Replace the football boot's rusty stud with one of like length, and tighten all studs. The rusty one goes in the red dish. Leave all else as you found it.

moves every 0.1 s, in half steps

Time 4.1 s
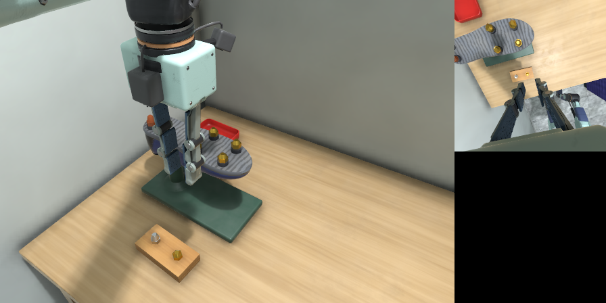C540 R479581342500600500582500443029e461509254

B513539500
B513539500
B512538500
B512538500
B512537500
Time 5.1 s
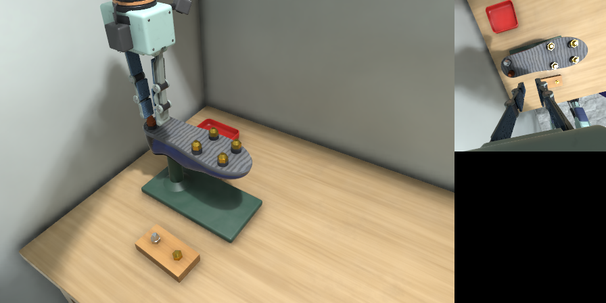C540 R462581379500600500582500443029e444510292

B508524500
B506521500
B505518500
B504513500
B504510500
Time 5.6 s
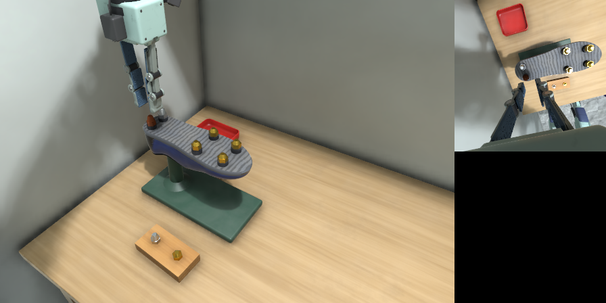C540 R458581388500600500582500443029e439510302

B502506500
hold
hold
hold
hold
hold
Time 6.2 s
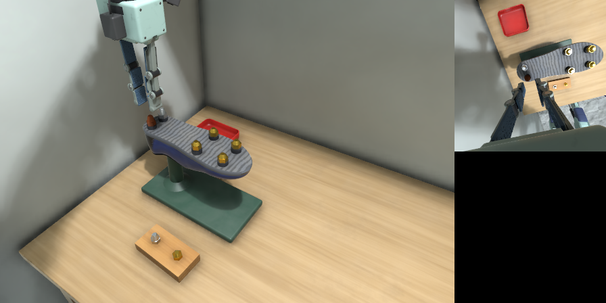C540 R457581389500600500582500443029e439509303

R501508503
R500516504
R500516504
R501510503
hold
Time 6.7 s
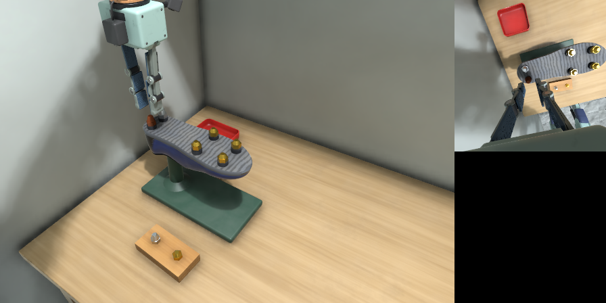C540 R457584390500600500582500443029e439511304

hold
hold
R496514503500500500496
R494530508
R495538506
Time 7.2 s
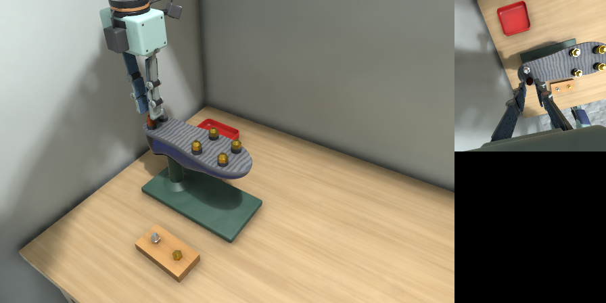C540 R457588391500600500582500443024e439512305

R499534502
R501526498
R500518500500498500475
R500508500
R500502500501496498500
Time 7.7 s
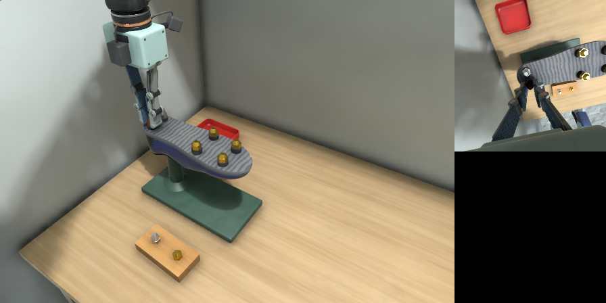C540 R456593391500600500583500444017e439513306

R500502500500490500500
R500502500500482500500
R500502500500468500500
R500502500500452500500
R500502500500442500500
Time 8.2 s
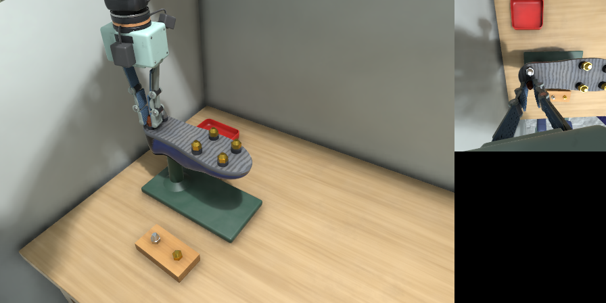C540 R456593391500600500595500470016e440513305

R500502500500438500500
R500502500499442502500
R500502500499454502500
R500502500500474500500
R500502500500490500500
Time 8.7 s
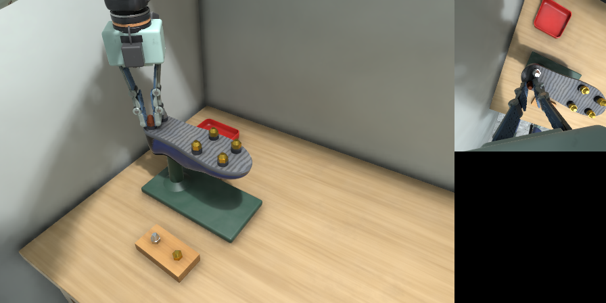C540 R457593391500600500600500510016e442513305

hold
hold
R500502500500502500510
R500500500500506500508
R500494500500520500500
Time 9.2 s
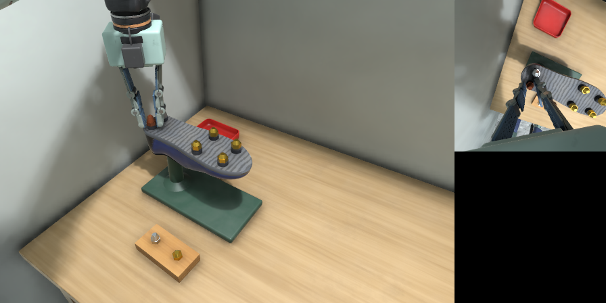C540 R457594391500600500600500508024e442513305

R499490502500538500500
R499488502500564500500
R500490500500588500500
R500492500500598500500
R500498500500598500495
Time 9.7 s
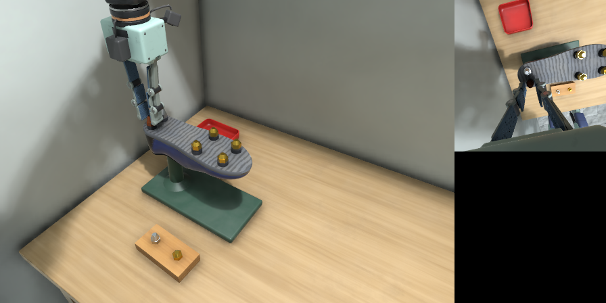C540 R456591391500600500579500439024e439512305

R502500501498600499500
R500500500498598499500
R500500500501598498500
R500500500501596498500
R501500498500574500500
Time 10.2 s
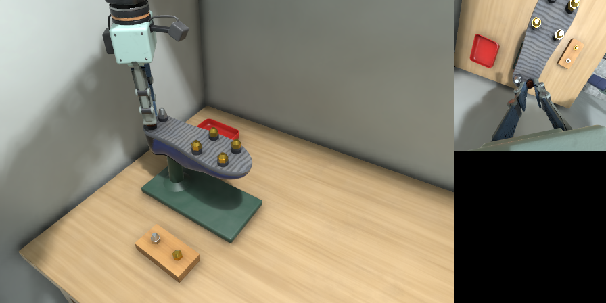C540 R456591391500600500502500400019e435512307

R500502500500550500491
R500500500500524500500
R500498500500502500500
R500498500500480500495
R500498500500460500500
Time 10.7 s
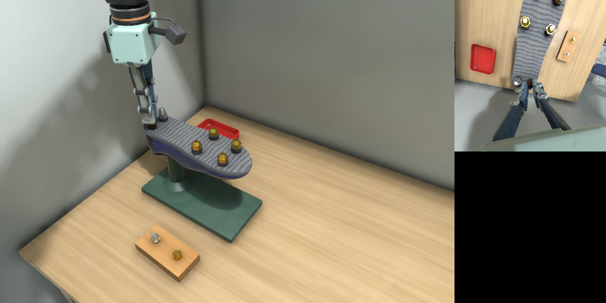C540 R456591391500600500496500400012e434512307

R500498500500432500500
R500498500502406501500
R500498500502394501500
R500498500499392502500
R500498500499392502500
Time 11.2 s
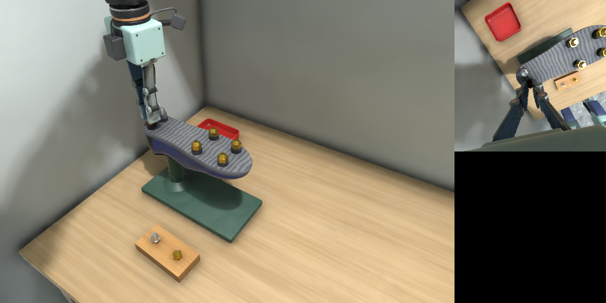C540 R457591391500600500576500435012e437512306

R500498500500394500500
R500498500500394500500
R500498500499390502500e523508494
R500498500501392503500
R500498500501392503500
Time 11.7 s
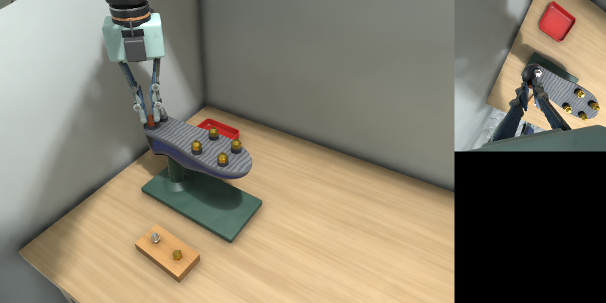C540 R457591391500600500598500520012e442514305

R500498500500392500500
R500498500500394500500
R500498500500392500500
R500498500499394502500
R500498500501392503500
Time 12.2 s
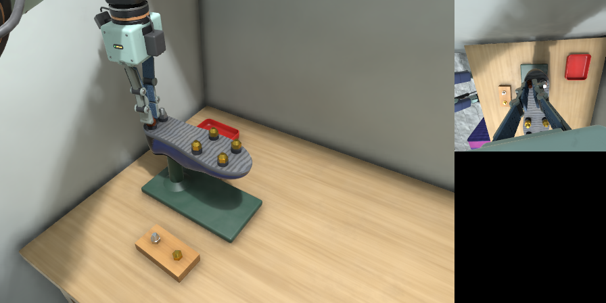C540 R456591391500600499527501596012e446515304

R500498500502392501500
R500498500502392501500
R500498500500394500500
R500498500499392502500
R500498500500400500500
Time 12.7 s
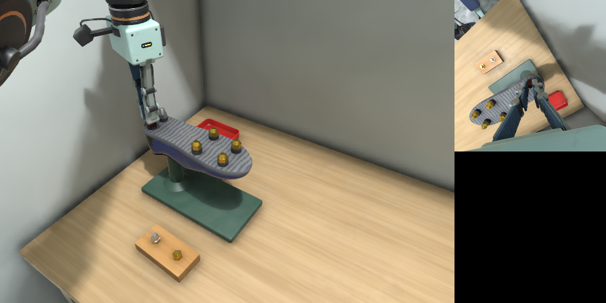C540 R457591391500600499432500574012e450517304

R499500502502434501500
hold
hold
R499500502500500500500
hold
R499500502500504500510
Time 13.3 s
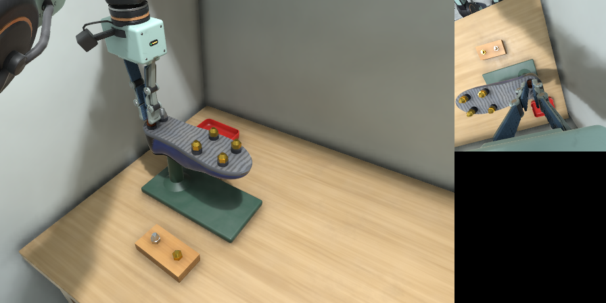C540 R457591391500600500420500560012e451517303

R499500502500516500507
R500500500500534500500
R501500498500564500500
R500500500500592500500
R500500500500606500500e492496503
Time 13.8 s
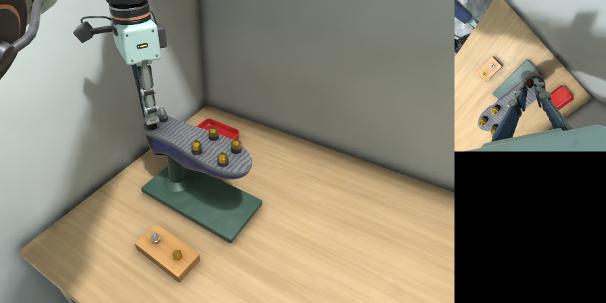C540 R457591391500600500464500593019e449516304

R500500500500604500500
R501500498500606500500
R500500500498606499500
R500500500498606499500
R500500500501606498500
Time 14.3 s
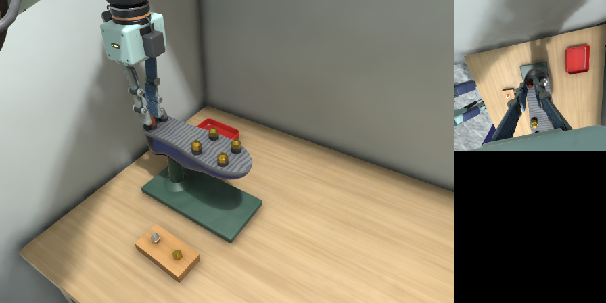C540 R457591391500600500558500582019e446515304

R500500500501606498500
R498500499500606500500
R500500500500608500500
R501500498500606500500
R500500500500606500500
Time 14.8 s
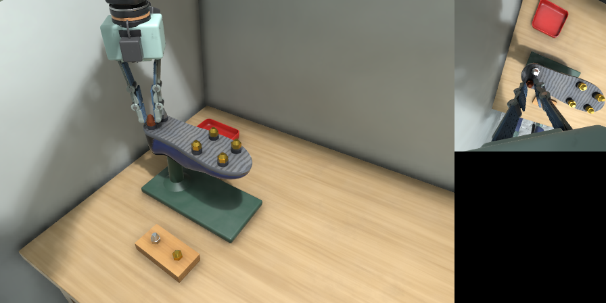C540 R457591391500600500600500496019e441513305

R500500500500604500500
R500500500498604499500
R500500500498604499500
R500500500500606500500
R500500500501604498500
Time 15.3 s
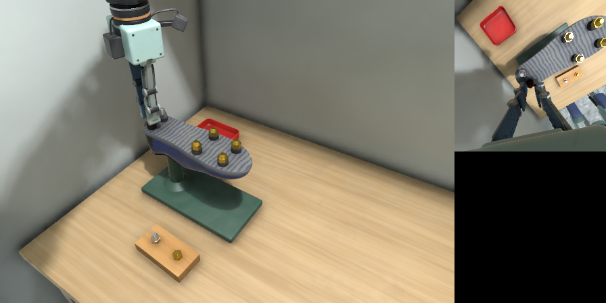C540 R457591391500600500551500414019e437512306

R501500498501606498500e491494500
R500500500500604500500
R503500499500606500500
R500500500500604500500
R498500499501606498500
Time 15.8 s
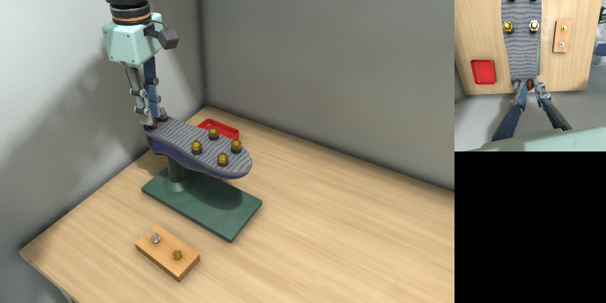C540 R457591391500600500457500410019e434512307

R500498500499606497500
R500498500500606500500
R502500501500600500500
R503500499500578500500
R500500500500552500491
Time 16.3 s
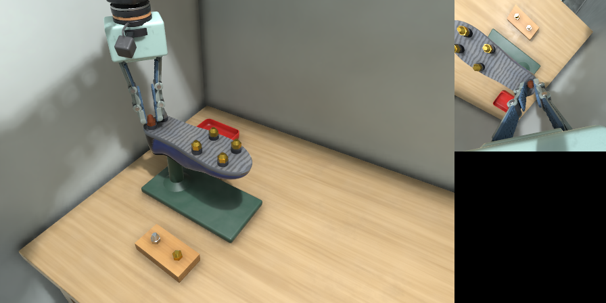C540 R457591391499600500404500473019e430512308

R498502499500524500500
R500500500500502500500
R502500501500482500496
R502500501500460500500
R502500501501430498500
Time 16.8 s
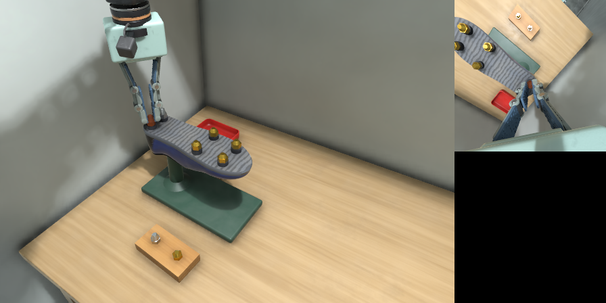C540 R456591391500600500409500459012e430512308

R502500501500406500500
R500500500500396500500
R500500500500392500500
R500500500500392500500
R500500500499390502500
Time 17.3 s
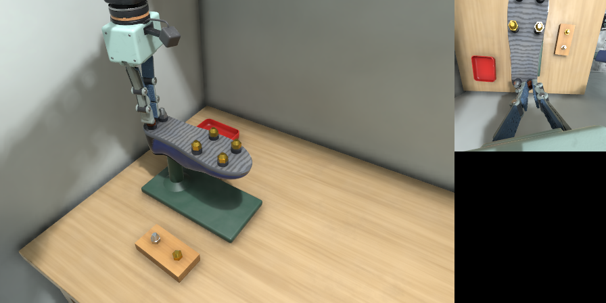C540 R457591391501600500484500401012e433511307

R500500500499390502500
R498500499499394502500
R499500497499394502500
R499500497499392502500
R499500497499390502500
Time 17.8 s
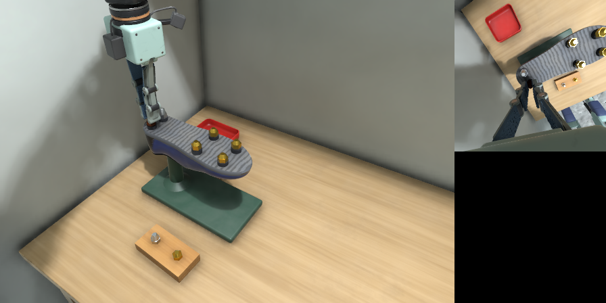C540 R457591391500600501575500434012e437512305

R499500497499392502500
R499500497499392502500
R499500497497392501500
R499500497498392499500
R499502497500392500500
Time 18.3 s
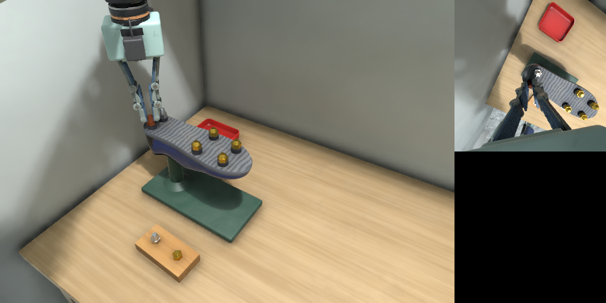C540 R456591391500600500596499529012e441513305

R501502498499394502500
R501502498499392502500e524510497
R501502498499392502500
R501502498500392500500
R501502498500390500500
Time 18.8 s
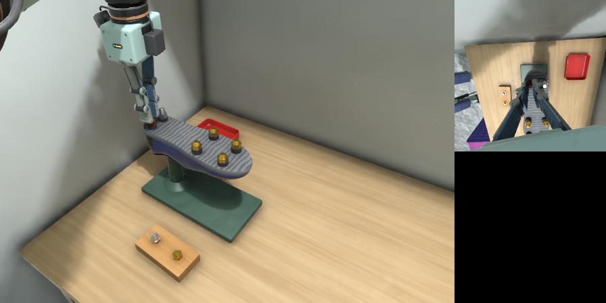C540 R456591391500600500526500597012e446515304

R501502498499392502500
R501502498499392502500
R500502500500392500500
R500502500500390500500
R502500501499398502500
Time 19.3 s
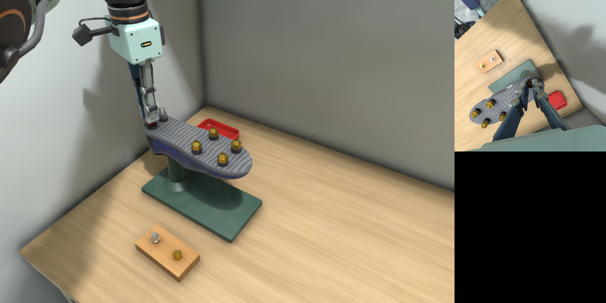C540 R456591391500600500432500574012e450517303

R502500501499438502500
R500502500500478500500
hold
hold
R500502500500516500507
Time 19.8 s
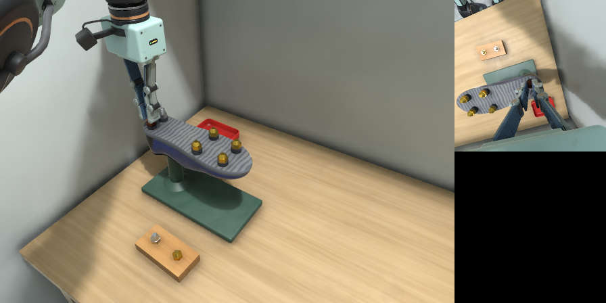C540 R457591391500600500420500560012e451517303

R500502500500536500500
R500500500500564500500
R500498500501590498500
R499498502501604498500
R499500502500606500500
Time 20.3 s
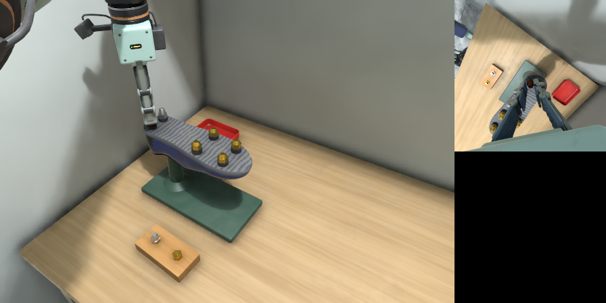C540 R456591391500600500482500598019e448516304

R502500501500606500500e493498501
R500500500500606500500
R500500500500604500500
R500500500501606498500
R501500498501606498500
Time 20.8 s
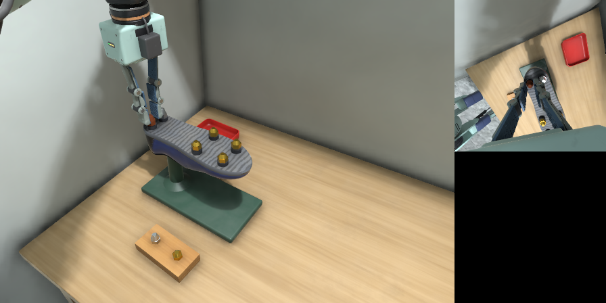C540 R457591391500600500573500569019e445514304

R498500499500606500500
R500500500500606500500
R500500500500606500500
R500498500500606500500
R500500500500606500500
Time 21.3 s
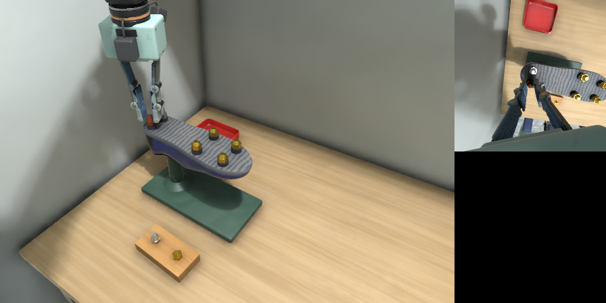C540 R456591391500600500599500487019e441512305

R502500501498608499500
R500500500498606499500
R500500500500604500500
R500500500501606498500
R501500498501606498500
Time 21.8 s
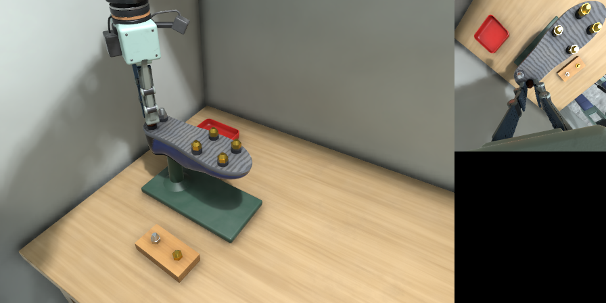C540 R457591391500600500534500406019e436512306

R500500500500606500500
R502500501500606500500
R500500500500606500500
R500500500500606500500
R500500500501606498500
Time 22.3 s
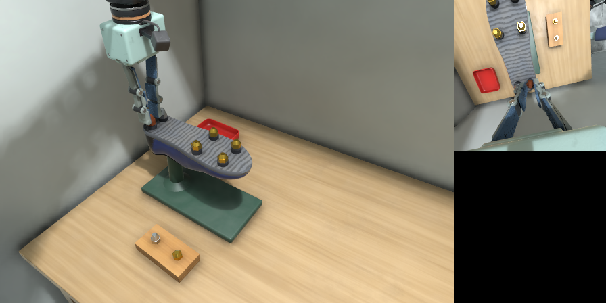C540 R456591391499600500448500415019e432512307

R500500500499604497500e490500502
R500500500498602499500
R503500499500580500500
R500500500500552500491
hold
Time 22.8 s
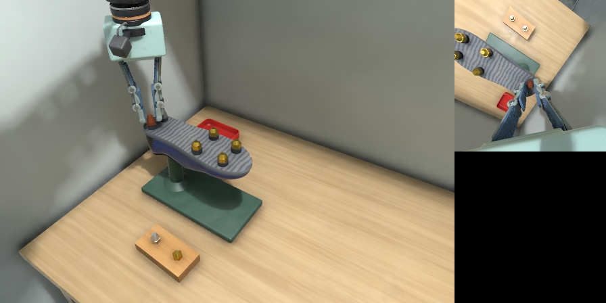C540 R457590391500600500402500479017e430512308

R500500500500500500500
R501502498500482500500
R503502499500462500500
R502502501500432500500
R500502500500404500497
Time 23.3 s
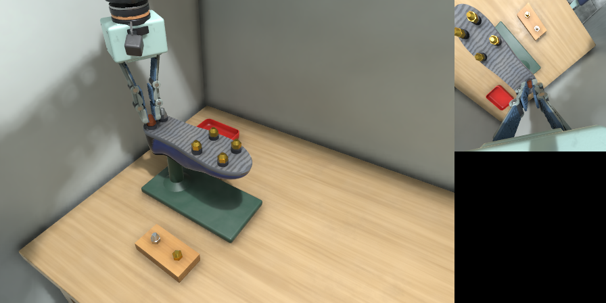C540 R456590391500600500417500444012e431512308

R500502500500394500500
R500502500500392500500
R500502500499390502500
R500502500499392502500
R501502498499392502500
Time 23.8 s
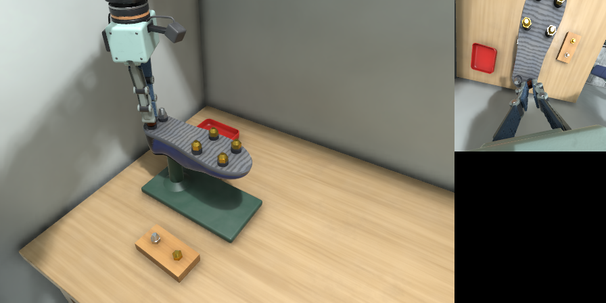C540 R456590391500600500504500400012e434512307

R501502498499392502500
R500502500499394502500
R500502500499394502500
R500502500499392502500
R501502498500392500500
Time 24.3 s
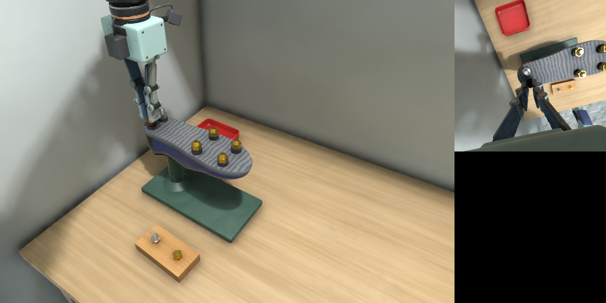C540 R457590391500600500587500451012e439513306

R501502498500392500500
R501502498499392502500
R501502498499392502500
R501502498499392502500
R500502500499392502500
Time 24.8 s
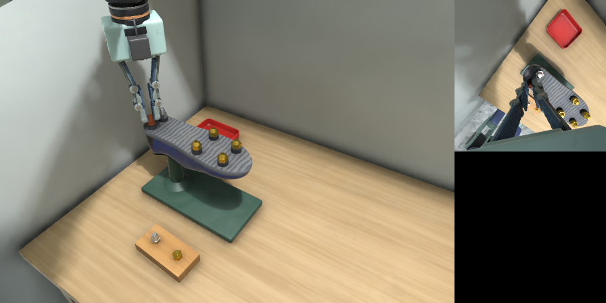C540 R456590391500600500593500538012e443513304

R500502500499390502500
R500502500500392500500
R500502500500392500500
R500502500500392500500
R500502500499390502500
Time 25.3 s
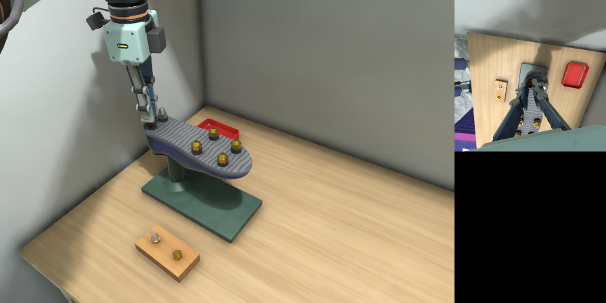C540 R457590391500600500517500599012e446515304

R500502500499390502500
R500502500499390502500
R500502500500390500500e521510495
R500502500502400501500
R500502500501438503500
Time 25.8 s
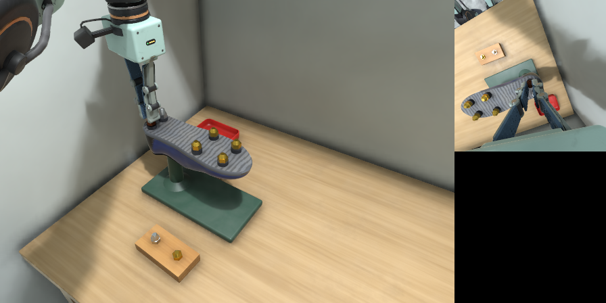C540 R457590391500600500422500563012e451517303

R500502500499478502500
hold
R500502500500500500500
hold
R500502500500504500507
R500502500500516500500
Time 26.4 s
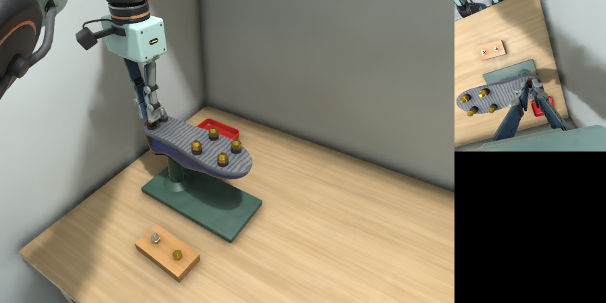C540 R457590391500600500420500560015e451518303

R499500502500534500500
R499498502500564500500
R499500502500592500500
R500500500501604498500
R501498498501604498500
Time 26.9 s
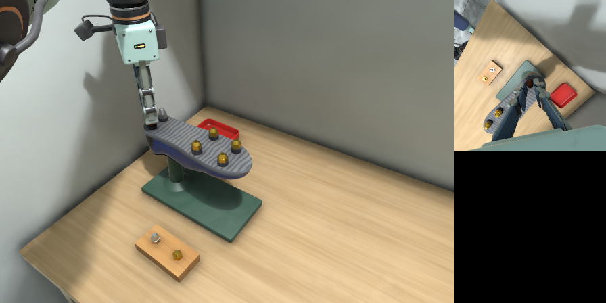C540 R457591391500600500464500593019e449516304

R500498500500606500500
R502500501500606500500
R500500500498604499500
R498500499498604499500
R500500500500606500500
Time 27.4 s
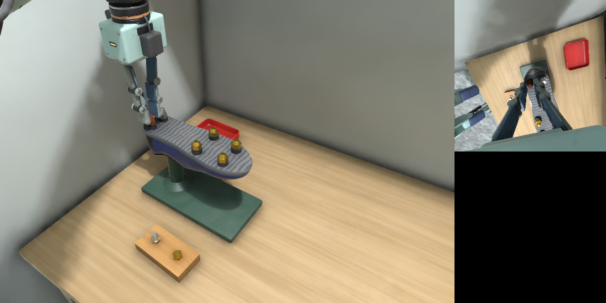C540 R456590391500600500565500576019e444514304

R500500500501606498500
R501500498500604500500
R500500500500604500500
R502500501500606500500
R500500500500606500500e490498502
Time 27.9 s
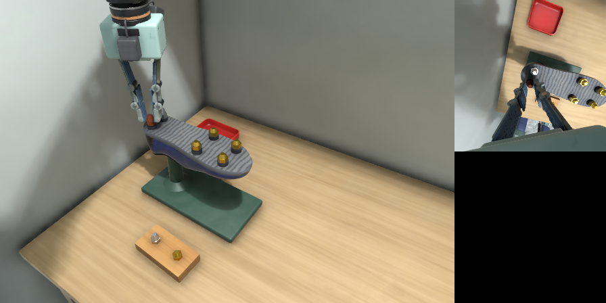C540 R457590391500600500599500487019e440513305

R500500500498606499500
R500500500498604499500
R500502500501606498500
R500500500501608498500
R500500500500606500500
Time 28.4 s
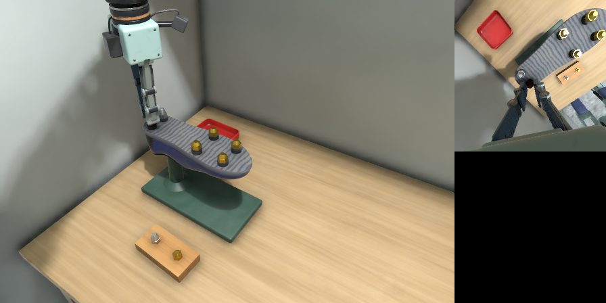C540 R457591391500600500543500410019e436512306

R500500500500606500500
R501500498500606500500
R500498500501606498500
R500500500499604497500
R500500500500604500500
